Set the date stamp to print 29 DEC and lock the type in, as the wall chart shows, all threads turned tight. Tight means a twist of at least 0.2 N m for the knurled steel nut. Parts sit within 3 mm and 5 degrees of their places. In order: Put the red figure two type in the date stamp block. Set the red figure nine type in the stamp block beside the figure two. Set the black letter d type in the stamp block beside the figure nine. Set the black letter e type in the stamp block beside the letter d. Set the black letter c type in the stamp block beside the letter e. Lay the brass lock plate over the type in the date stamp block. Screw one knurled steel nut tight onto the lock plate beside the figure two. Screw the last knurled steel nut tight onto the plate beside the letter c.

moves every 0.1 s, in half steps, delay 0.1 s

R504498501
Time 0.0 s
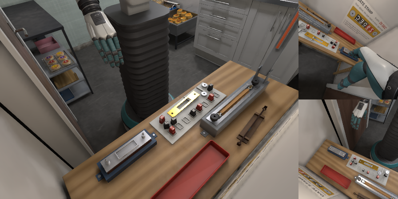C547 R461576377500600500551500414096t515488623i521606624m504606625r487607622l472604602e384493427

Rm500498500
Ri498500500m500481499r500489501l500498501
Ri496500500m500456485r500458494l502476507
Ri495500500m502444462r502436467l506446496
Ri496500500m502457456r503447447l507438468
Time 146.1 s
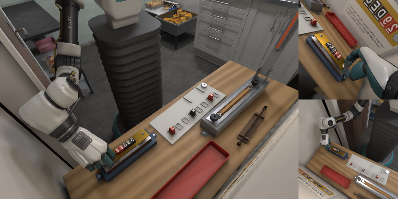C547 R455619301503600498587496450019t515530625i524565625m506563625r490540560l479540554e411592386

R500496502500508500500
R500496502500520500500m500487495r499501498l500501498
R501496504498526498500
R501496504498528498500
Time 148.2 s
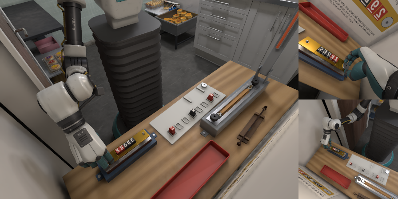C547 R455619301503600496562496422016t511533623i526564625m508563625r490543556l478541551e415597392

hold
Rt515534483
hold
hold
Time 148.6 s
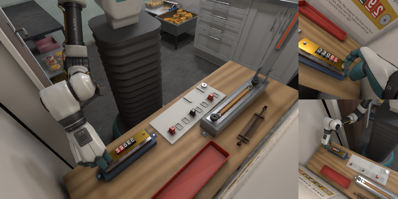C547 R455619301503600496559495419016t511533623i525565625m509563626r490543556l478541551e416598393

R501496506500510500500t516535482m497480490
R503496506500516500500
R503496506500514500500
hold
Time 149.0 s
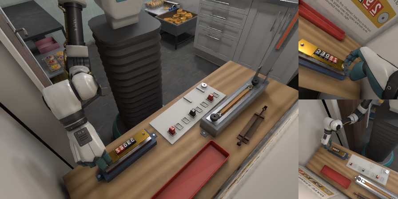C547 R455619300502600496553495416017t513532623i525565625m509563626r490543556l478541551e417598394

Rt516535482i496479492
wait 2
R505494505502500500500t509519494i497490497m497489496
Rt499500500i499500500m499500500
Rt500498500i499502500m500502500
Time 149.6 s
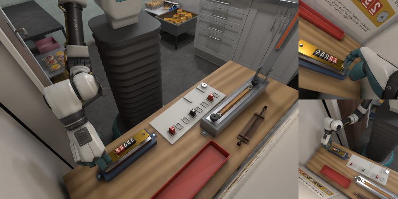C547 R455619300502600496553495415017t513532624i526565625m509563626r490543556l478541551e417599394

R503494506500498500500t500496500i500504500m502504500
R503494506500486500500t502493500i500507500m501507499r500499502l500499501
R501494504500474500500t503492500i499506500m499506499r500498504l500498505
R500494502498468500500t502495500i499501500r500499503l500499504
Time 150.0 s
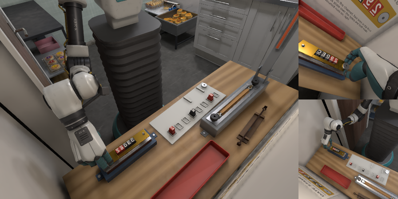C547 R455619301502600497556496417026t512528624i525569625m510568626r490543556l478541551e417598393

R500494500498464500500t502499500m497500500r500499506l501498504
R500496500500464500500l501499504
R500498500500464500500r500499505l501499504
R500500502500464500500l500501503
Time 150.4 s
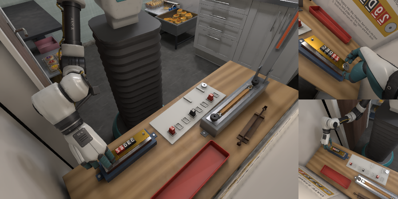C547 R455619301503600497574496433032t515523624i524570625m507571625r490541562l479539556e413595390

R500498502500468498500m500499500r500500502l500500502
R500498502500480498500l500500501
R500496502500492500500
hold
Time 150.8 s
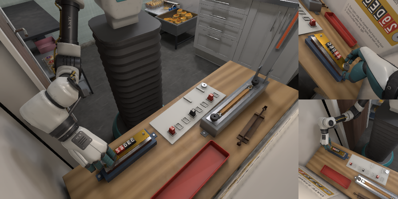C547 R455619301504600498586495450031t515524624i524570625m506570625r490540565l479539559e411592386

hold
hold
R501496504t500503500i500495500m500495500
hold
Rt500503500i500495500m500495500
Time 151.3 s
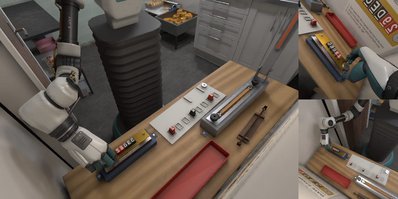C547 R455619301504600498587496451030t515524624i524569625m506569625r490540566l479539559e411592386

R501498504t500503501i499499500m500499500
Rm500501500
Rt500503501m500501500
Rt500505500
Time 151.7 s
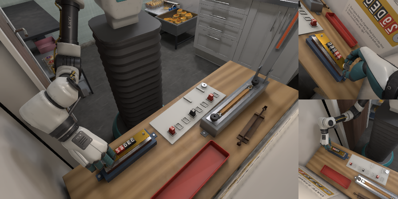C547 R455619301504600498587496450024t515528625i524567626m506567626r490540566l479539559e411592386

Rt500506500
Rt500507500
Rt500508498i500495499m500495499
R502496502t502522491i499487496m499488495r500500498l500501498
Rt504534483i498480493m499482492r500500497l501500497
Rt504537481i497480493m499482492l501501497
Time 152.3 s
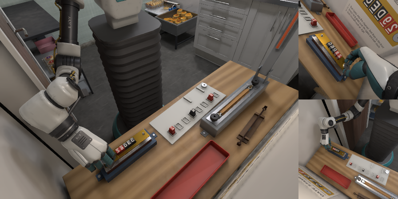C547 R455619301504600498587496450020t515531625i524566625m506566625r490541565l478539559e411592386

Rt504538481i497480493r500500497l501501497
Rr500500497
Rt505538481l500500498
Rr500500497l500500498
hold
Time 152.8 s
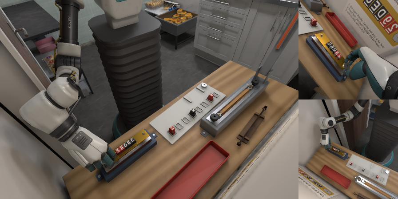C547 R455619301503600498587496450018t515532625i525565625m506565625r490540560l479540554e411592386

Rr500501497l500501498
R501494504
hold
R503492504r499501498l500501498
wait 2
